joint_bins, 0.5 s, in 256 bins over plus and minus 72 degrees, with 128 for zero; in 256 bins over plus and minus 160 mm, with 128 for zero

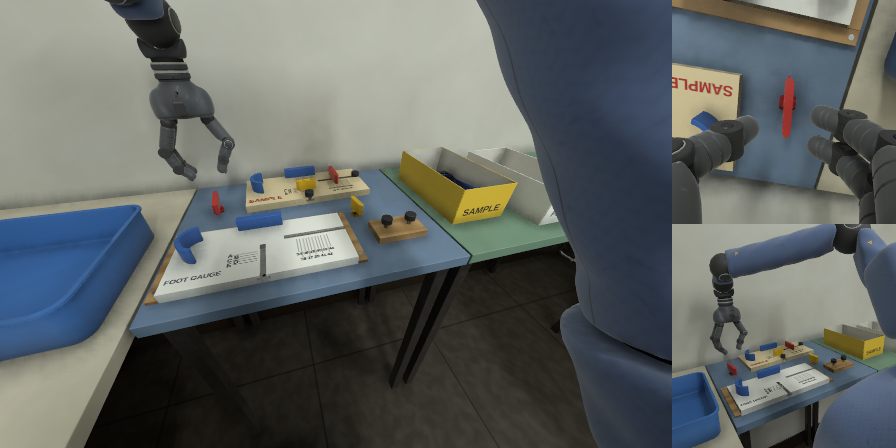R joints 142 -7 -118 82 -62 56 74, 691 243 128, -1 0 -100, -28 96 0, 45, tips 0 -34 177, 15 33 178, -15 33 178. Torso joints 304. Base. Camera 142 -10 335, 80 -9 -59, -11 -99 0

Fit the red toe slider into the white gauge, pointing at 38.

124 127 128 130 131 123 132 76 128 128 128 128 128 128 128 128 128 128 128 128 128
